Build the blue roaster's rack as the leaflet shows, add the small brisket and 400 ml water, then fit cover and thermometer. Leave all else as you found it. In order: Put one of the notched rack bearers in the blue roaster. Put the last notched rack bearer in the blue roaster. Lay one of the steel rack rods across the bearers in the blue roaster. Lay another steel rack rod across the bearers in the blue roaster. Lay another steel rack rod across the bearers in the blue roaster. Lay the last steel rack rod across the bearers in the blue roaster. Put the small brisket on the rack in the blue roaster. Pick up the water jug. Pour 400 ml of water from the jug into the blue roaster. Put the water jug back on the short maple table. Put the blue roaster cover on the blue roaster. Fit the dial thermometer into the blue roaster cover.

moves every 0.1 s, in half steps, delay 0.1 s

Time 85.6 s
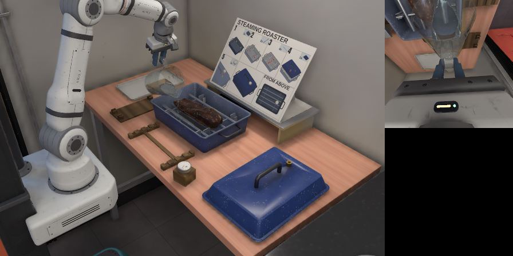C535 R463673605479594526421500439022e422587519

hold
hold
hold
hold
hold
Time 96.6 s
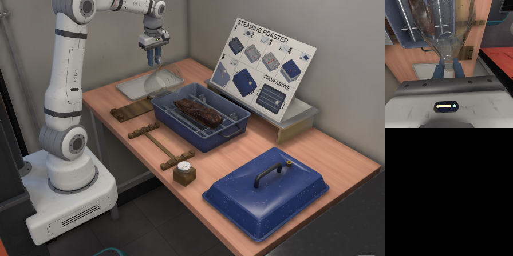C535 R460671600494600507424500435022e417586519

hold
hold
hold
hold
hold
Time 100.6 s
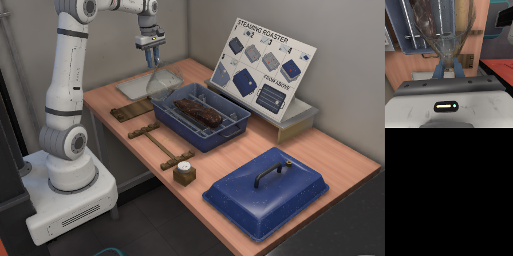C535 R459674601508599490424500435022e416588525

R492516509471500475500
R492516509472500474500
R492518509471500475500
R492518509471500475500
R495520511471500475500
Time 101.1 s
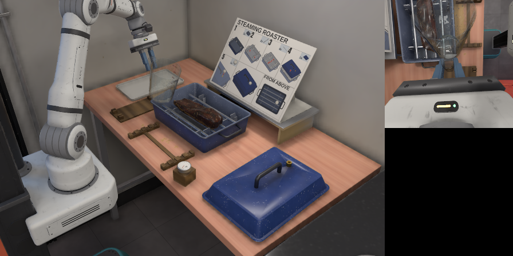C535 R457679603530588464424500435022e414594539

R501520506473498476500
R525512488477494480500
R553502468485490487500
R575494454493490493500
R583492450497490498500
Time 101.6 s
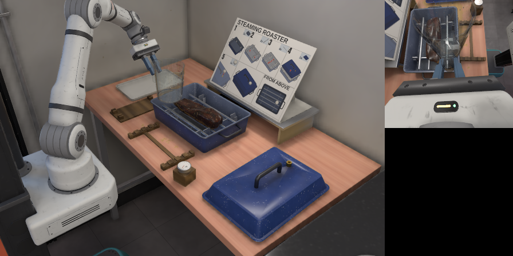C535 R464682600546574451427500431022e414600548

R584490448498488499500
R585490447500488500500
R585490447500490500500
R585492449498490499500
R585496449498492499500
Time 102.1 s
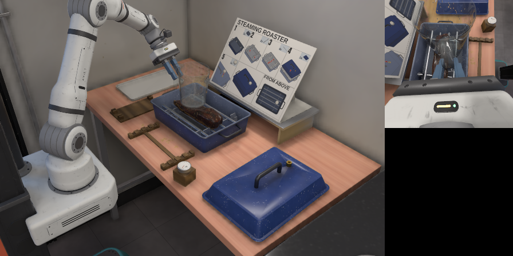C535 R486680587551574455434500424022e421595538

R584498448499492497500
R585498449501492498500
R584500451500494500500
R585500449498494499500
R585500449498494499500
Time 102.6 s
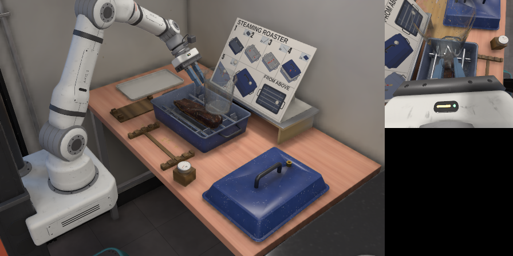C535 R509680573554574459440500420022e428594531

R584500448498494499500
R585500449499494497500
R584502451499494497500
R584500451498494499500
R585500449498494499500
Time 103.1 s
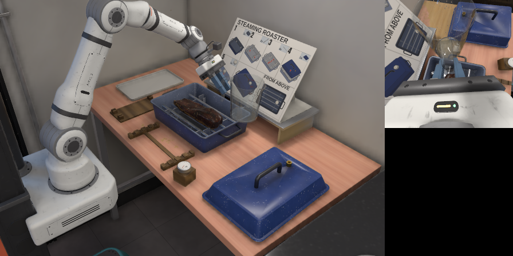C535 R532681560556574462445500417022e437595526

R585500449501494498500
R584500451501494498500
R584500451499494497500
R585502449498494499500
R587502450498490499500
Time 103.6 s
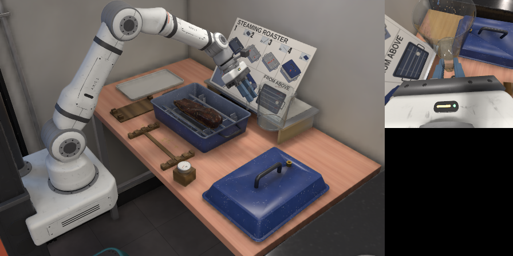C535 R555682547558574465449500414022e448599521

R586508455499484497500
R584516458499478497500
R583528460501474498500
R582538461501472498500
R576546463498472499500
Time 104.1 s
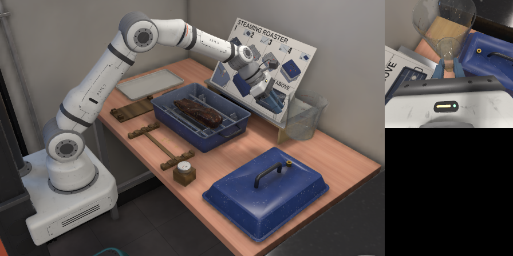C535 R578687535564574477466500406022e460605516

R572550465498474499500
R572554465501476498500
R572554465501476498500
R569554467501478498500
R561552471499480497500
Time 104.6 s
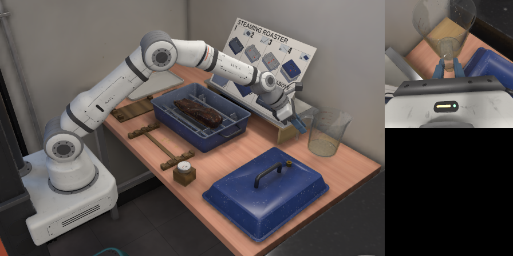C535 R597701525567574492488500401022e474617509

R537546482499488497500
R513540495
R501530503
R499524502
R500514500
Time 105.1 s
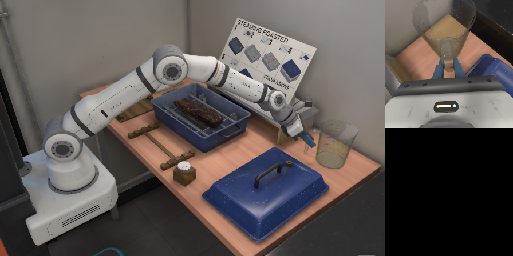C535 R604712522568573497495500400022e482627506

R499506502500498500500
hold
hold
hold
hold
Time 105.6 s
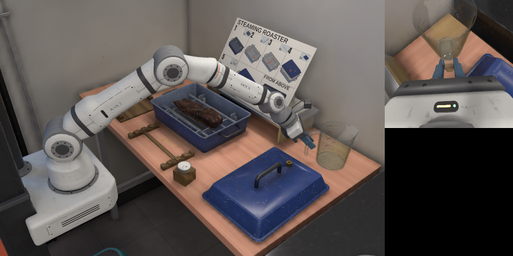C535 R604713522569573497496500400022e483628506

hold
hold
hold
R500502500501500503522
hold
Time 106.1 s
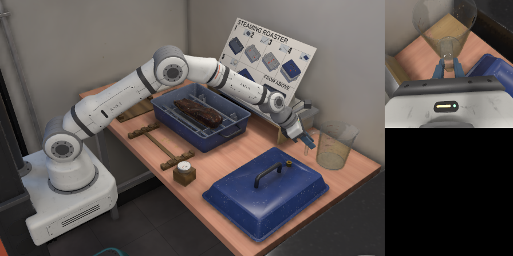C535 R604713522569573497496500400022e483628506

hold
hold
hold
hold
hold
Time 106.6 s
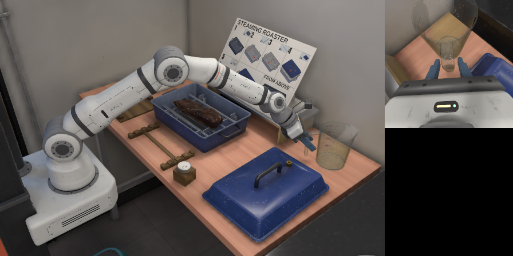C535 R604713522568573497496500400044e483628506

hold
R483482500
R463460501
R443436502
R432428500500502500500
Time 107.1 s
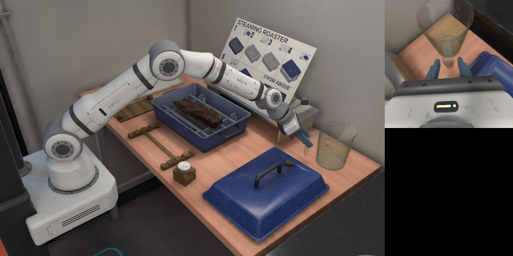C535 R599708522568573497496500400044e480623506

R434430491502514504500
R441438479504526508500
R457454471505534511500
R469470467504538512500
R476476467504538512500
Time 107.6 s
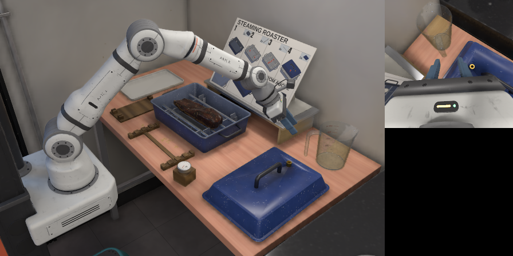C535 R584692517563577487477502403044e466607505

R477476470504538512500
R477474470505538511500
R475476469505538511500
R476478467507538512500
R475480469508538510500
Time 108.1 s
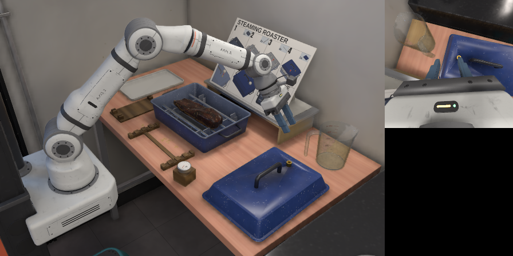C535 R578686509547584471445502417044e465606505

R477484470506538509500
R476486471506536509500
R476490471509536508500
R475492469510538507500
R476494471510538507500
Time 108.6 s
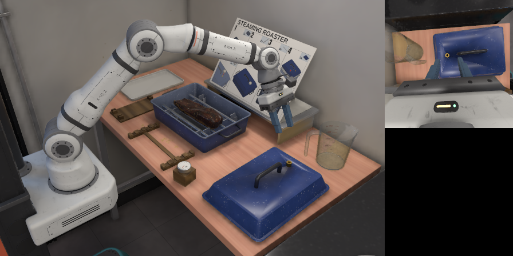C535 R572682501529589465420502440044e466607503

R476496474510538507500
R476498474511538505500
R478500473511536505500
R476500474511536505500
R476500474511538502500
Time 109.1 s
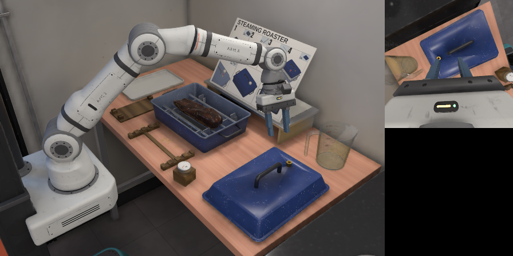C535 R566682494512594467404502471044e468608500

R476500474511538502500
R476500474512538501500
R479500474512536501500
R478500475512536501500
R478500475513538499500
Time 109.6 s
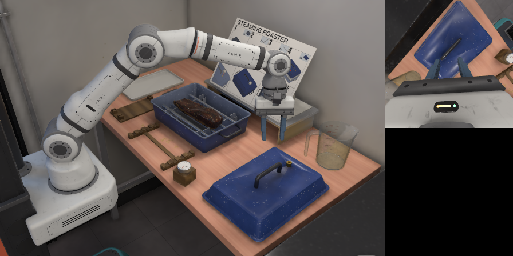C535 R560682487501597475400503505044e468607495

R478500475511538498503
R479500474511538498500
R480500476511536498500
R480500476511536495500
R480498476511538495500
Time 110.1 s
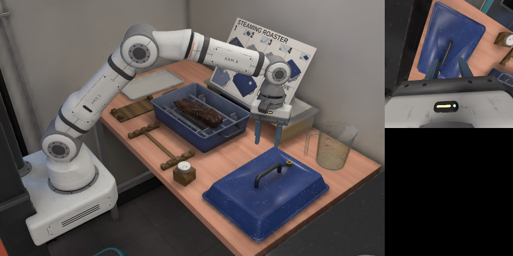C535 R554682481496599486408502539047e465605489

R481498475511538495500
R484502474511536495503
R483500476511536495500
R483498479511534495500
R487500484508528496500
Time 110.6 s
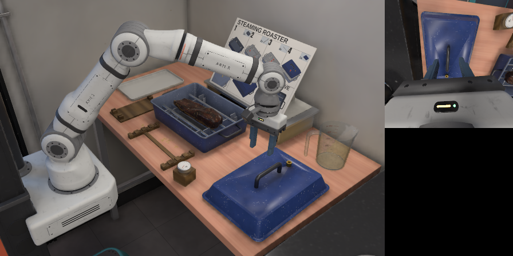C535 R549682474498600497427501568050e461601484

R492500487505520496500
R495500494
hold
R500500500
hold
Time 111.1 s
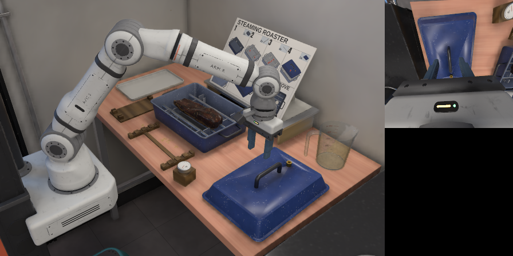C535 R548682472500600500435500576050e458599482

hold
hold
hold
hold
hold
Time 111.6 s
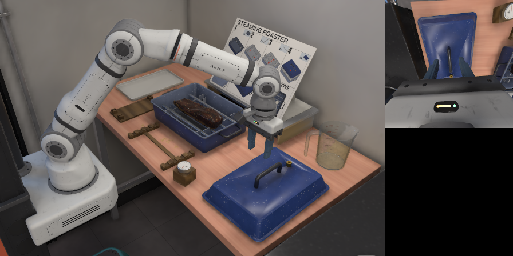C535 R548682472500600500435500576050e458599482

R500500500
hold
hold
R500500500
hold
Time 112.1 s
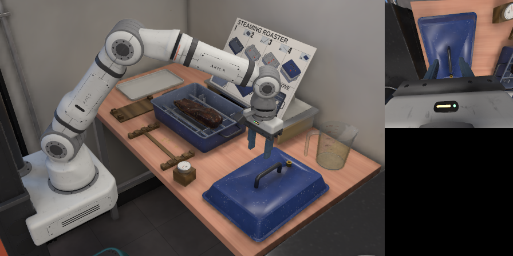C535 R548682472500600500435500576050e458599482

hold
hold
hold
hold
hold
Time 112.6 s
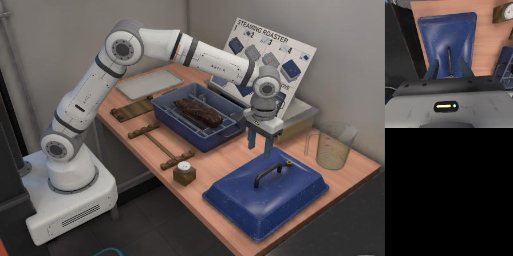C535 R548682472500600500435500576050e458599482

hold
hold
hold
hold
hold
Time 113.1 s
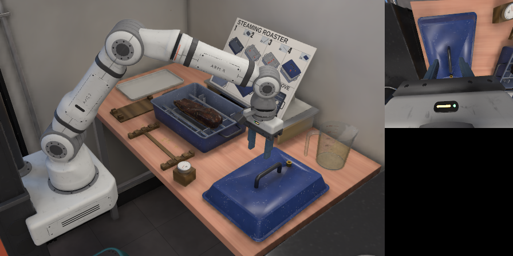C535 R548682472500600500435500576050e458599482

hold
hold
hold
hold
hold
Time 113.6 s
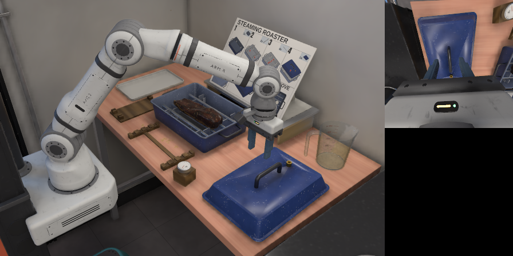C535 R548682472500600500435500576050e458599482

hold
hold
hold
hold
hold
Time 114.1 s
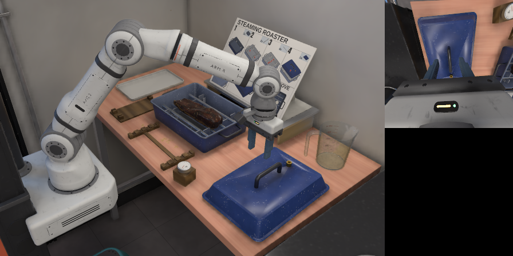C535 R548682472500600500435500576050e458599482

hold
hold
hold
hold
hold
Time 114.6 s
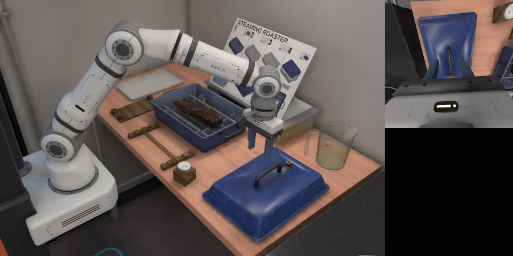C535 R548682472500600500435500576050e458599482

R510518510500500500496
R522538517500500500488
R537560528
R542570534500500500484
R539572531
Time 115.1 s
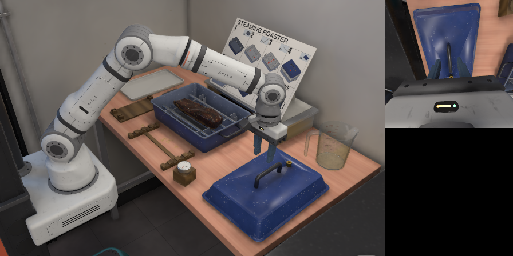C535 R553691476500600500435500576035e463603483

R532568527
R520560516
R509552508
R503544502
R500540500
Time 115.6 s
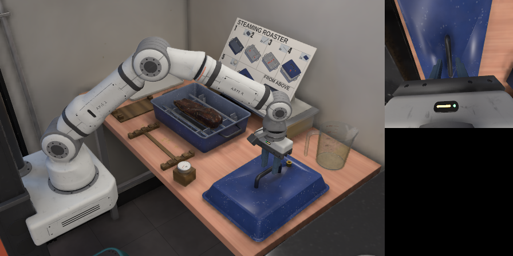C535 R559708481500600500435500576032e473612485

R500524500
hold
hold
R500500500500500500468
hold
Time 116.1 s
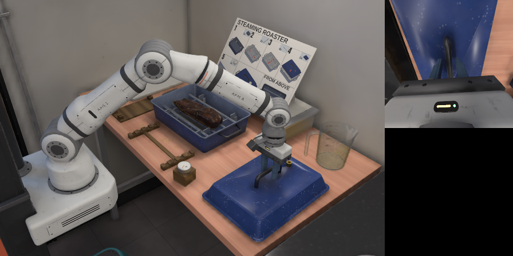C535 R559712481500600500435500576032e475614485

hold
hold
hold
hold
hold
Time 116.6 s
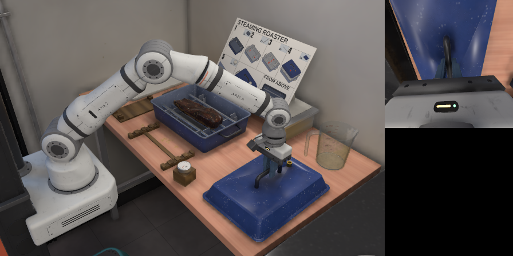C535 R559712482500600500435500576014e475614485

hold
R496474499500502500500
R488450499500504500500
R463424497500510500500
R435410497500516500500
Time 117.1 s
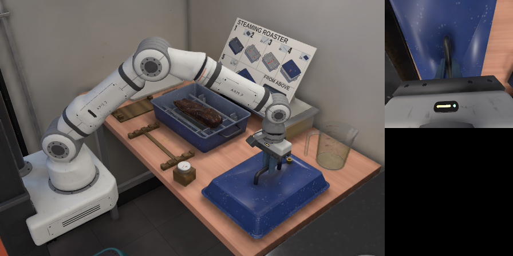C535 R558707481500600500437500578014e473612485

R417412497500520500500
R412420498501524498500
R410426504500526500500
R409428516500528500500
R420438540500532500500
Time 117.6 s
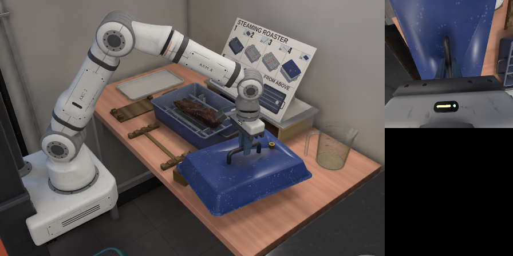C535 R536687481500600500455500589014e452595485

R434452564500536500500
R455468588500538500500
R467480601500538500500
R476488610502538501500
R479492612502536501500
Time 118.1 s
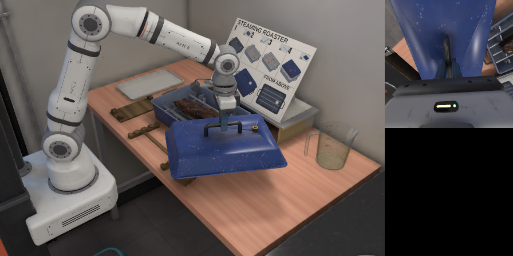C535 R522679502501600499489501599014e436586491

R481494613500536500500
R481492613500536500500
R478492613502536501500
R479492612503536499500
R478494611501538498500
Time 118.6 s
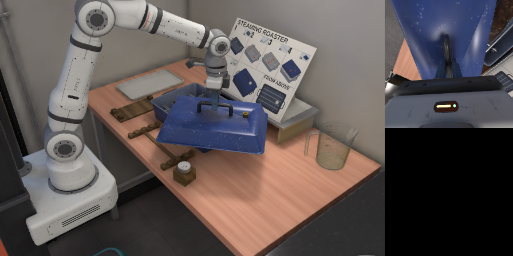C535 R517678531500600500524500597014e435587500

R478494611500538500500
R477494612500536500500
R475494611500536500500
R471494611501536498500
R470496608503536499500
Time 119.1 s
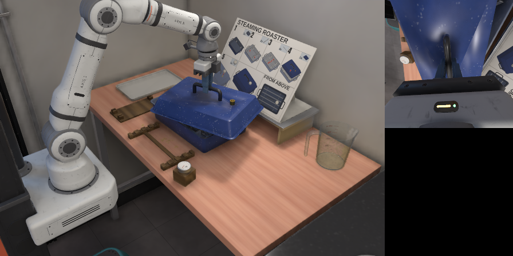C535 R511678561500600499557501582014e436590512

R469500605502534501500
R472506595500532500500
R480520564501522498500
R489528531
R497520508502502501500
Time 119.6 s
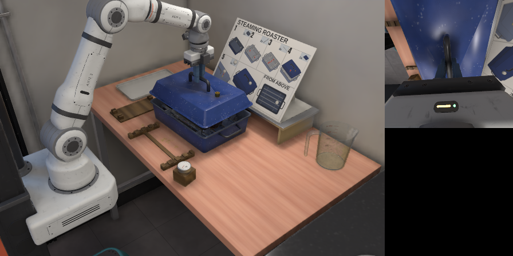C535 R504683584500600500577500564014e438594523

hold
hold
hold
hold
hold
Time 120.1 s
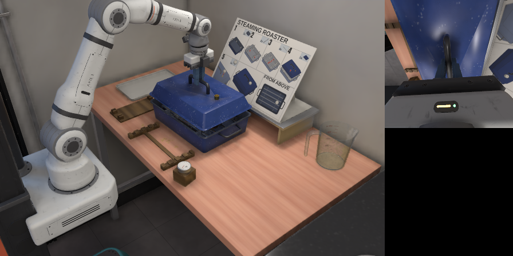C535 R504685584500600500577500563014e439595525

hold
hold
hold
hold
hold
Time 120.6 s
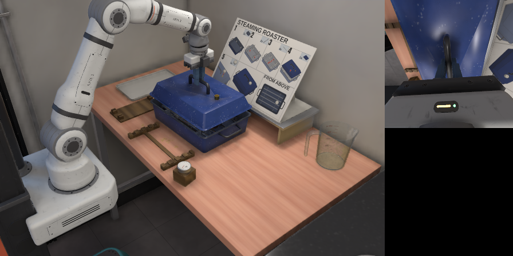C535 R504685584500600500577500563014e439595525

hold
hold
hold
R498506499
R497518498
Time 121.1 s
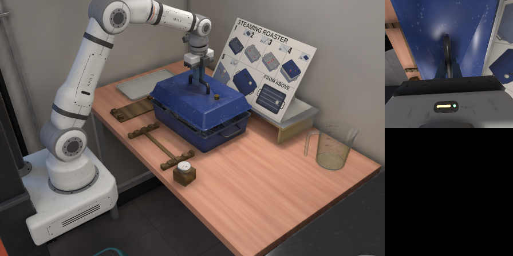C535 R504685584500600500577500563014e439595525

R498522496
R499518497
R498514499
R498512499
R498510499
